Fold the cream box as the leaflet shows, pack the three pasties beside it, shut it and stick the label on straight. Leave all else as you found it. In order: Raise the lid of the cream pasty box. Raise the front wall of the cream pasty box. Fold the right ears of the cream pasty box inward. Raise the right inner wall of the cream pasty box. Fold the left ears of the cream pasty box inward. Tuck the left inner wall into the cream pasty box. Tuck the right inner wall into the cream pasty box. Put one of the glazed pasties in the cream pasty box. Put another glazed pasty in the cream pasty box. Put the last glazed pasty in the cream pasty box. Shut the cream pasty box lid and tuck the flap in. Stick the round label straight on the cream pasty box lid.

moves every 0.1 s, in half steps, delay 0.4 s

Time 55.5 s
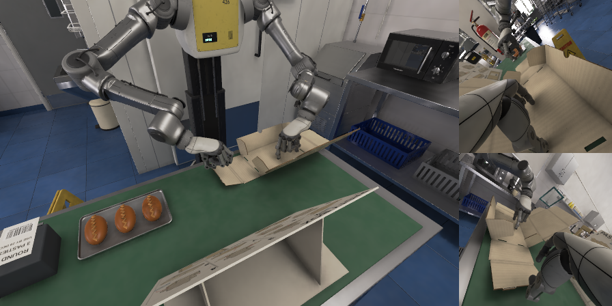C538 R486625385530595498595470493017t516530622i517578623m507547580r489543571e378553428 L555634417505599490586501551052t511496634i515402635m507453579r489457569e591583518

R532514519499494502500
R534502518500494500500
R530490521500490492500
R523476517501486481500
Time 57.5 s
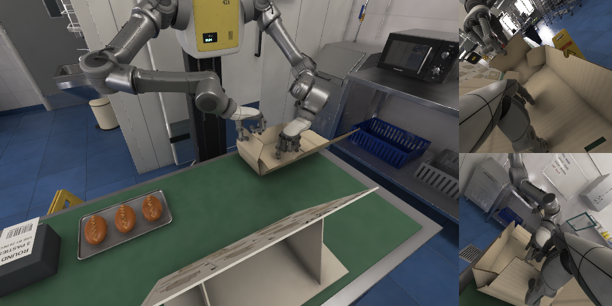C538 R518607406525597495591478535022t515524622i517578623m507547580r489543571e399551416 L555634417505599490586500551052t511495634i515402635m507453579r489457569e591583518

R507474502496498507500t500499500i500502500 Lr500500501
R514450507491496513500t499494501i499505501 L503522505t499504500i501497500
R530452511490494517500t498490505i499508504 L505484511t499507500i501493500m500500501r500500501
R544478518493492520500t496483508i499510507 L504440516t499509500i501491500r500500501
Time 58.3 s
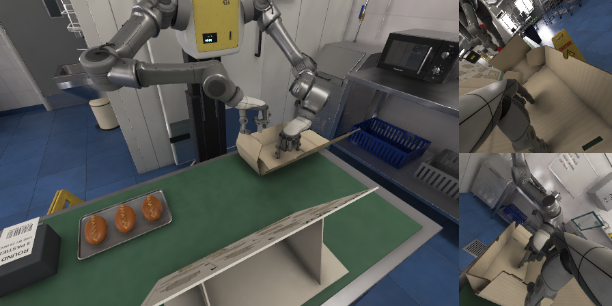C538 R522600407518598491591487539034t514516625i516585626m507547580r489543571e403547413 L556632418506599491586499551060t510501634i516397635m507453579r489457570e591583518

R518598506499498504500t499493499 L500456531501476510500
R506602500t500498499i499506500 L499472535499472513500i501496500
R496606501i499503500 L501482537499468513500i502495499
R486622495504502499500t500499501 L503490534499466513500i503494499
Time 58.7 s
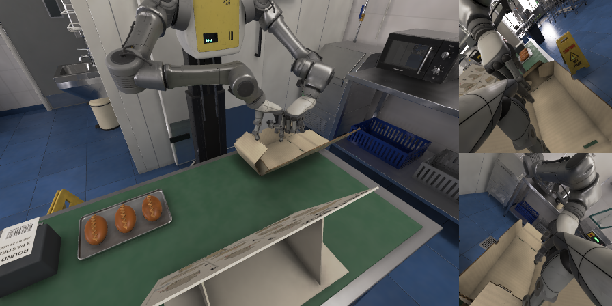C538 R533609412505599491589500546052t511501632i517589635m507547580r489543571e421548411 L557613422506600492583499556064t510505634i515396636m507453580r489457571e598578520

R477618491 L504496530500466515500
R498504490504500499500t499495502i498497497 L496510476503512495500i504498500
Ri499496497 L495514458
Ri499498497 Li503499500
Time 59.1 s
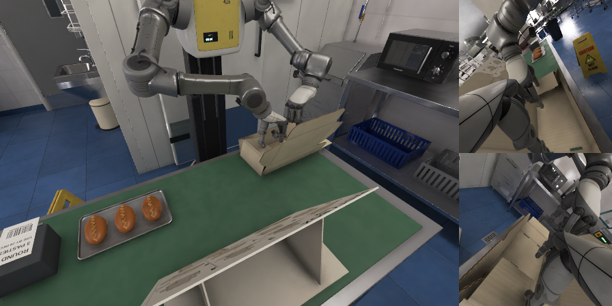C538 R537619413502599486588505547049t512507628i517597636m507547580r489543571e429553412 L558607430499600492568506573065t510505634i514394635m507453580r489457571e599581529

Ri498501498
Ri498503498 Li504494499
Ri498504499 Li504493499
Ri498505500 Li505494499
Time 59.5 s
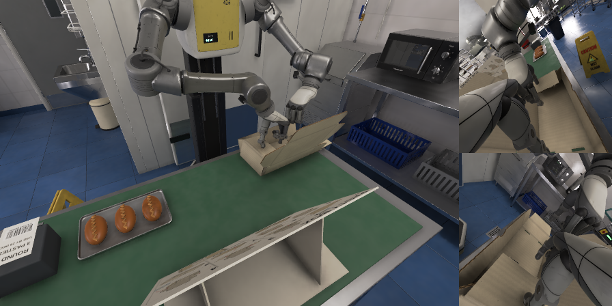C538 R537618411496598483588511546048t512505628i517590634m507546579r489543571e432552412 L559608427500600493569505572064t510505634i515396636m507453580r489457571e599581529

Rm500501501 Li505494499
Ri498505500
Rm499501501 L493502504i505493498
Ri498504500 L502498516502500500500i506493498
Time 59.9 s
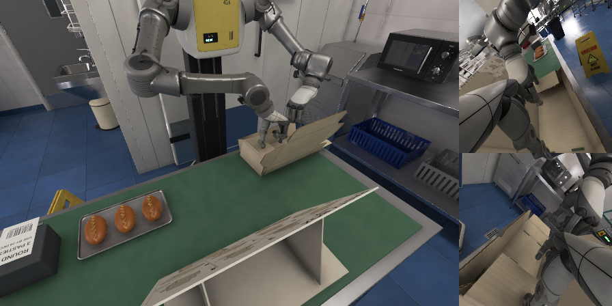C538 R537618412499599483588509548049t511503629i517590632m507547580r489543571e431552412 L559607428500600492569506572065t510505634i515394636m507453580r489457571e600581529

R494514501i497503500 L512492532500498502500i506493498
R490502501 L514492540500490506500i506494498
R483486498507504494500m501500500 L508492541501480510500i506497499
R479472497i498500500 L502496541501472512500i505498499
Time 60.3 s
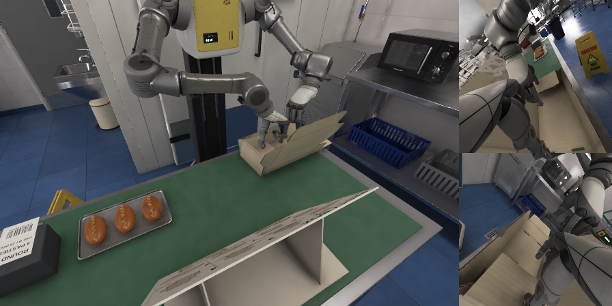C538 R537618412499599483587509548051t511503629i517593633m506547580r489543571e431552412 L559607428500600492569506572065t510505634i515394636m507453580r489457571e600581530

R472462497506504492500t500501500i501498500 L502496539499468513500i498500499e475534554
R466458496508502492500i502497500 L501500537497466513500i496501500e469538555
R459456494510502489500 L501500537497464513500i496500499
R457456492510500489500 L501500537497464513500
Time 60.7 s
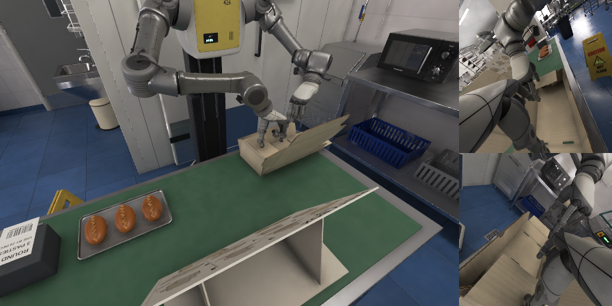C538 R536616412500599485588507548054t511502629i514595633m507548581r489543571e429552412 L562606435496600492560509580067t510505634i521391636m507453580r489457571e601583538

R456456491508500490500 L501500537497466513500i499498499
R453460487507500494500t501505502 L501500535500466515500
R450464484505500497500t501507502 L503500536500464515500
R450466482t501506502 L501500537497464513500
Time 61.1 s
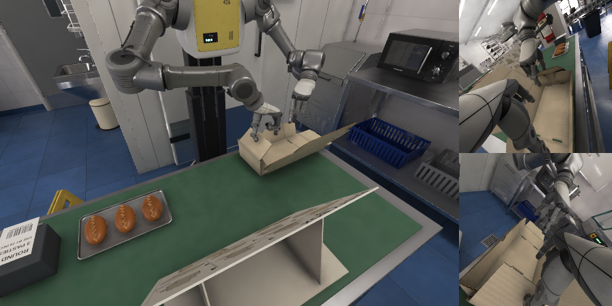C538 R529607411506599490588500547052t511503629i516593633m507548581r489543571e420548411 L562605443489599488537515592064t510505634i517395637m507453580r489457571e596590550

R452470483t500502501 L501500537497464513500
R468478488t500500501 L501500537499464513500
L503500534499466513500
L500502523498478509500
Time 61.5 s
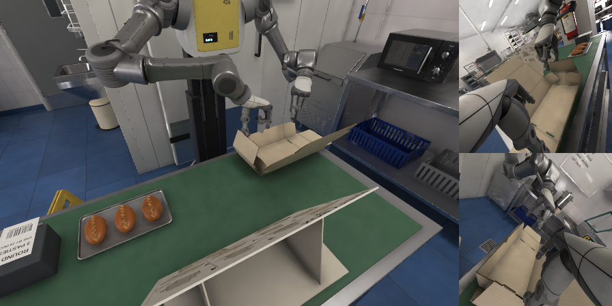C538 R520599408511599493588494547046t512508631i516593633m507548581r489543571e409543411 L562605449482597483511519597064t510505634i517397637m507453580r489457571e587597560

L501500510
hold
hold
hold
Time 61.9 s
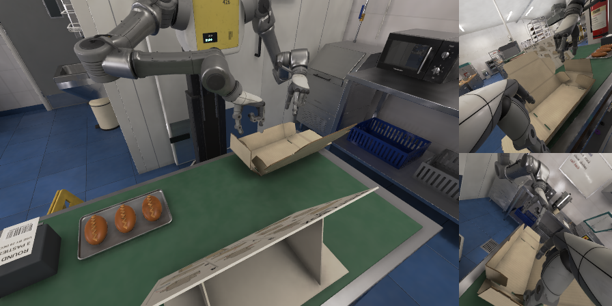C538 R515596406511599493588494547046t512509632i516593633m507548581r489543571e403540411 L562605456478595477486521597063t510505634i517397637m507453580r489457571e576603569

hold
R497498503 L497500503
R497496505 L497500503
hold
hold
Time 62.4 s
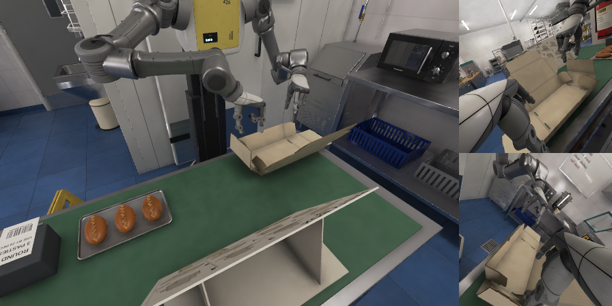C538 R515596405510599494588494547046t512509632i516593633m507548581r489543571e404540411 L563605456478594476484521597063t510505634i517397637m507453580r489457571e574604571

hold
R537510517499500502500t500498501i501502502e541506492
R574520531497502505500
R588534535496502507500
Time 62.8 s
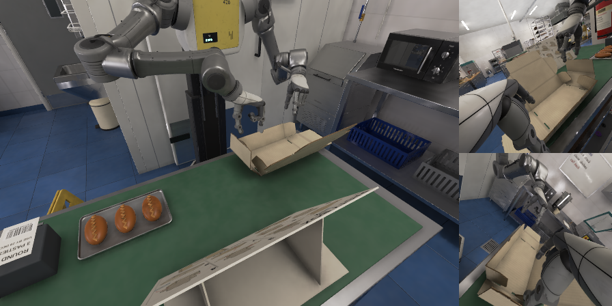C538 R515596406510599494588494547046t512509632i516593633m507548581r489543571e403539411 L562605457478594476484521597063t510505634i517397637m507453580r489457571e573604571

R574548531496500507500 L504504501500498500500
R549568523497500505500 L509522494500492502500
R526584514 L514540484501486506500
R510596508498502500500 L519552479502482508500
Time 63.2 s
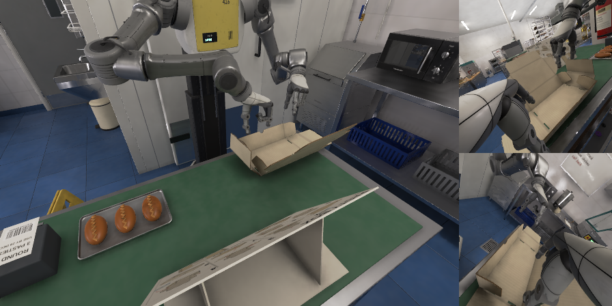C538 R524598409508599493589496546048t512507633i517595635m507548581r489543571e410541410 L562605457478595476484521597063t510505634i517397637m507453580r489457571e573604571

R505598505 L521554476501480506500
R503590503 L521556478501480506500
R502578501 L520554480500480506500
R499558502 L517550487499482504500
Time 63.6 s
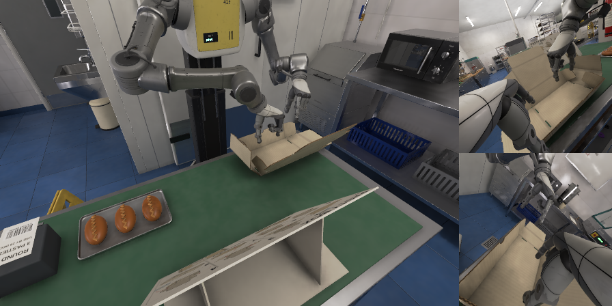C538 R533613413504600492589500546048t511507633i517595635m507548581r489543571e423549411 L565611454476594476478519596063t510505634i517397637m507453580r489457571e571605571

R499538502 L511544493499486502500
R499518502 L506526499498492500500
R499506502498500500500 L500510502
Ri500501500 L500500502500498500500
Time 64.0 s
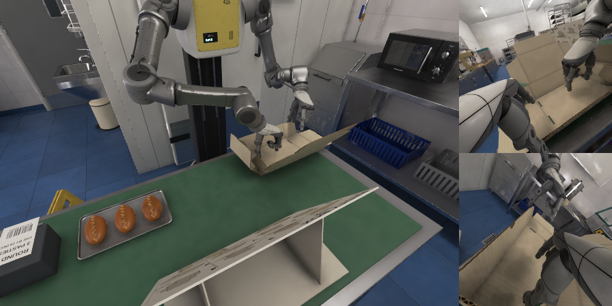C538 R534631413504600491589500546048t511507633i517595635m507548581r489543571e426559415 L569622449475593473464517592063t510505634i517397637m507453580r489457571e563608569

L500500500
hold
Ri500502501
hold
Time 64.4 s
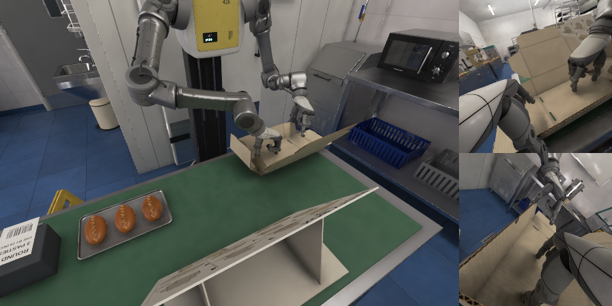C538 R534634413505599491589500546048t511507633i516594635m507548581r489543571e427562417 L570627449476593471460517590064t510505634i517397637m507453580r489457571e559610569

R498506500499500502500 L500498500
L502498500
Ri500503500
hold
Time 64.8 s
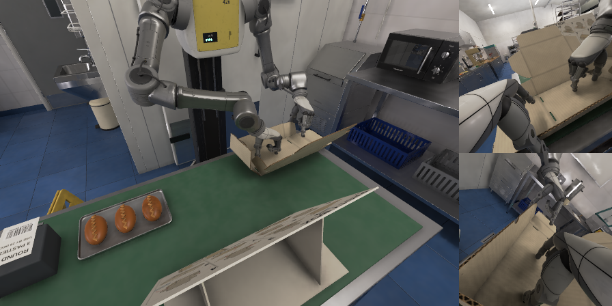C538 R534634413505599491589499546048t511507633i516594636m507548581r489543571e427562417 L570627449476593471459517590064t509505634i517397637m507453580r489457571e558610569

hold
R498510500i500504499
R498514499
R498516499
R500518500
Rt500499501
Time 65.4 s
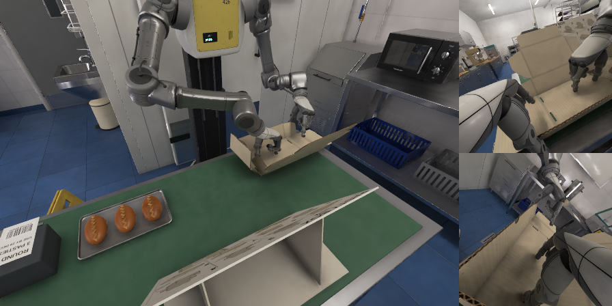C538 R534634413506599491589499546048t511507633i516594636m507548581r489543571e427562417 L571627449476593471459517590064t509505634i517397637m507453580r489457571e559610569

R498520499t500500501
R498520499i500505501
hold
hold
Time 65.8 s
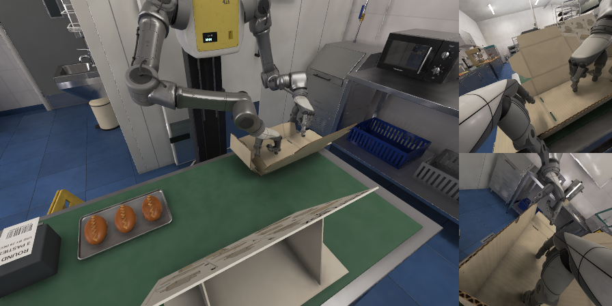C538 R534634413506599491589499546048t511507633i516594635m507548581r489543571e427562417 L571627449476593471459517590064t509505634i517397637m507453580r489457571e559610569

hold
Ri500502500
Rt500508500i500493500m500499498r500501499 L509498487502498501500
Rt501515499i501485499m500500496r500500497 L522494465506492507500
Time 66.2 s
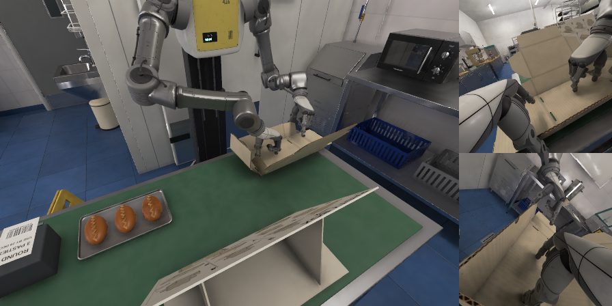C538 R534634413506599491589499546048t511507634i516594636m507548581r489543571e427562417 L571627449476593471459517590064t509505634i517397637m507453580r489457571e559610569

R498522499t501519499i501481499m500500496r500500497 L529492445511488512500
Rt501516499i501485499m500500497r500500497 L523490436515488517500
Rt500509500i501491500m500500497r500500497 L505490437513492519500t500499500
Rt499503500i500496500m500500497r500500497 L483490442508496516500
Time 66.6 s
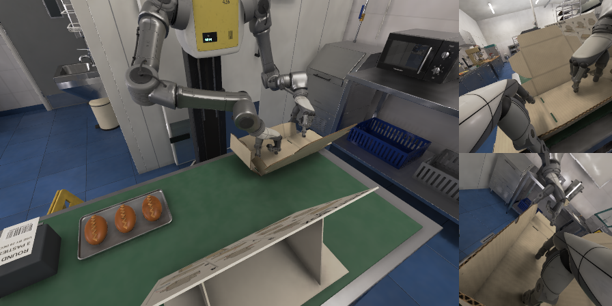C538 R534634413506599491589499546048t511507634i516593636m507547580r489544570e427562417 L571627447475593472458516589064t509505634i517397637m507453580r489457571e559610568

Rt499500500i500499500m500500497r500500497 L461498454503498512500
Rt499498500i500500501m500500497r500501497 L448508466499500511500
Rt499496500i500501500r500502499 L473510490498500509500e507498504
Rt499495500i500502500m500500501r500501501 L525506525502500508500t500498500e547488531
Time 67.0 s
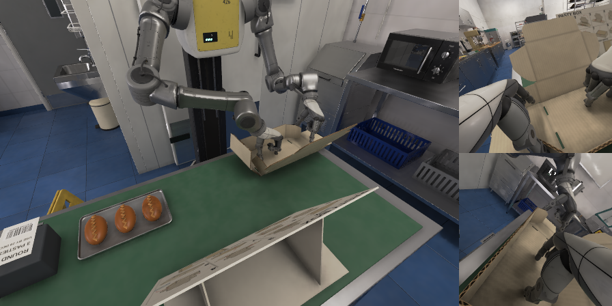C538 R535634413506599491589499546038t513515634i516589635m507547575r489543566e428562417 L575625435466591478451502587065t509506634i517397637m507453580r489457571e563609552

Ri500502500r500500503 L571500550505500505500e565482543
Rt499493501m500500503r500499503 L589496558507500504500
Ri500502501m500500503r500499503 L586496544508500506500t500501500
Ri500503501m500500503 L580498523508502508500
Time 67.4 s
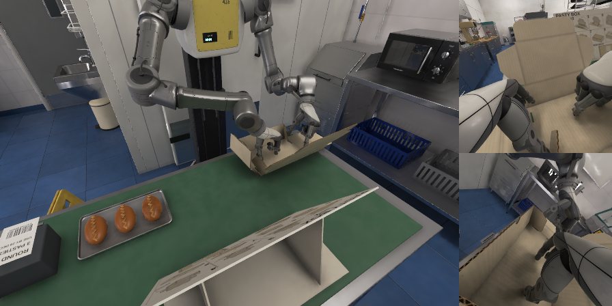C538 R535634413506599491589499546038t513516633i516591635m507547572r489545563e428562417 L568626430459589478451499587064t509505634i517397637m507453580r489457571e561608546

Rt499493500r500500502 L576500489509506510500
Ri500504500m500500502 L570502451508510515500
L544504431507512513500
Rr500500501 L501504432504514509500
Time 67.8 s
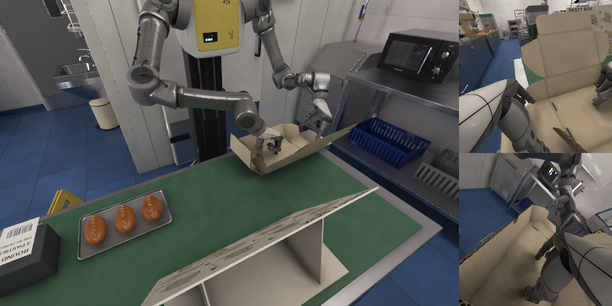C538 R535634413506599490589500546038t513515634i516590635m507547575r489544567e428562417 L584626441455588483451492587063t510505634i517397637m507453580r489457571e573605554

Rm500500501 L465504459501514504500
L448504499498512499500
L448500532493508496500
L450496548486504493500i500495498
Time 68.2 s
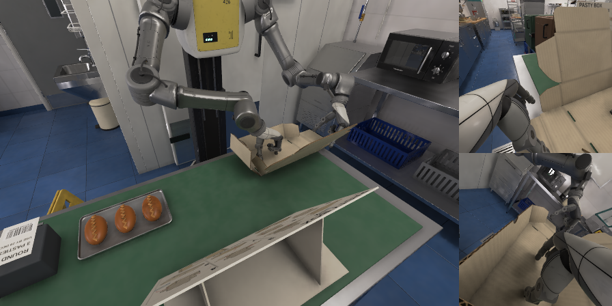C538 R535634413506599491589499546039t513514634i516590635m507547578r489544569e428562417 L596627431447584491459483590064t509505634i517397637m507453580r489457571e585597543

L455500549482496494500i500495498
L456510538482484492500i500494497
L453518518484476496500i500494497
L443518496489472499500i500494497
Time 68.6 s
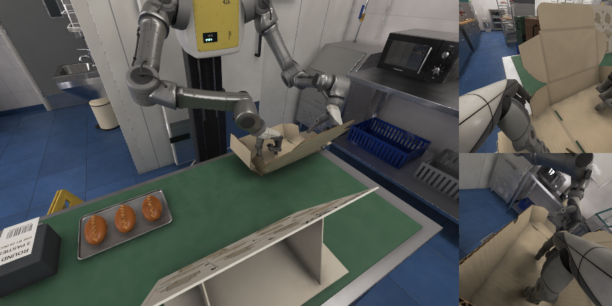C538 R535634413506599491589499546039t513514634i516590635m507547578r489544569e428562417 L586627432447584493466486593064t509505634i516397637m507453580r489457571e584597542

L439514480494476501500i500493496
R493524498 L437510473497484503500i500492496
L440506468i500493496
L444504467499498502500i501496498e482504478
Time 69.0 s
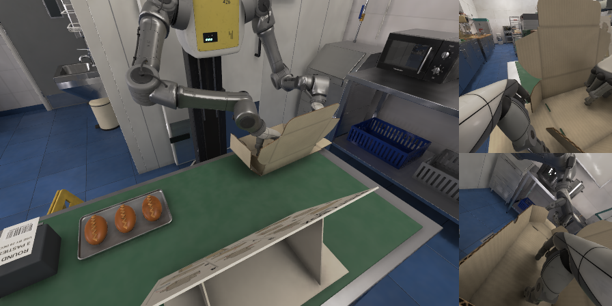C538 R535634413506599491589499546039t513514634i516590635m507547578r489544569e428562417 L578629438452585477455499589065t509505634i516394636m507453580r489457571e572605555

L441504463499500504500i502500500e493500479
L444504465499500504500i503503502e493500479
L456502472i502504503e494500483
L478502487498500500500i501504503e500500494
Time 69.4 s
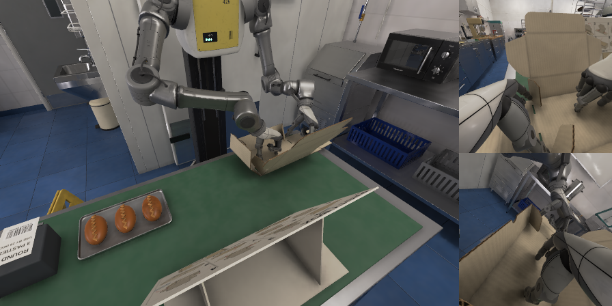C538 R535634413506599491589499546039t513514634i516590635m507547578r489544569e428562417 L567630433454584470446500584070t510505634i514385631m507453580r489457571e557610553

Li501504502
Lt500501500i500504502
Li500504501
Lt500502500
